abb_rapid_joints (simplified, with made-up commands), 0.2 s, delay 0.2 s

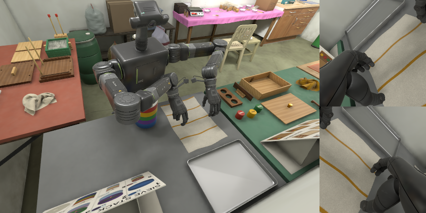R joints 106 8 -96 123 61 -99 117, 378 43 71, 1 -1 -100, 100 -5 1, 70, tips 15 5 124, 24 89 125, 6 89 125, -10 40 66, -22 39 60. L joints 105 75 -98 137 61 -62 52, 417 232 68, 1 -1 -100, -95 30 -1, 68, tips 15 -6 124, 21 -89 125, 4 -89 125, -12 -90 122, -27 -92 108. Torso joints 193. Base. Camera 763 -391 736, -55 42 -72, 56 82 5
T_ROB_R: MoveAbsJ [106.5,7.9,-96.2,123.3,60.6,-99.4,117.1], v10, fine, tool0;
T_ROB_R: g_MoveTo 69.5;
T_ROB_R: Set_thumb [15.3,4.6,124.0];
T_ROB_R: Set_index [23.6,88.9,124.8];
T_ROB_R: Set_middle [6.1,89.3,125.0];
T_ROB_R: Set_ring [-9.9,40.2,66.3];
T_ROB_R: Set_little [-21.5,38.8,59.5];
T_ROB_L: MoveAbsJ [105.4,74.6,-98.4,136.5,61.1,-61.7,52.3], v10, fine, tool0;
T_ROB_L: g_MoveTo 67.8;
T_ROB_L: Set_thumb [15.1,-6.4,124.3];
T_ROB_L: Set_index [20.9,-89.0,125.2];
T_ROB_L: Set_middle [4.1,-89.4,125.3];
T_ROB_L: Set_ring [-12.4,-89.8,121.6];
T_ROB_L: Set_little [-27.5,-91.8,108.3];
Set_torso [193.3];
Set_base [0.0,0.0,0.0];

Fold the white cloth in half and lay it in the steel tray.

T_ROB_R: MoveAbsJ [105.6,7.5,-96.9,122.9,59.5,-99.5,118.4], v20, fine, tool0;
T_ROB_R: Set_thumb [15.4,4.7,124.0];
T_ROB_R: Set_index [23.6,89.0,124.8];
T_ROB_R: Set_middle [6.0,89.5,125.0];
T_ROB_R: Set_ring [-10.0,39.7,66.0];
T_ROB_R: Set_little [-21.3,38.8,59.5];
T_ROB_L: MoveAbsJ [104.9,75.8,-98.7,136.7,60.8,-61.0,51.3], v30, fine, tool0;
T_ROB_L: g_MoveTo 69.7;
T_ROB_L: Set_thumb [15.2,-4.5,123.9];
T_ROB_L: Set_index [20.9,-89.6,125.0];
T_ROB_L: Set_middle [4.1,-89.6,125.3];
T_ROB_L: Set_ring [-12.4,-89.6,121.6];
T_ROB_L: Set_little [-27.1,-91.7,107.7];
Set_base [0.0,0.1,0.0];
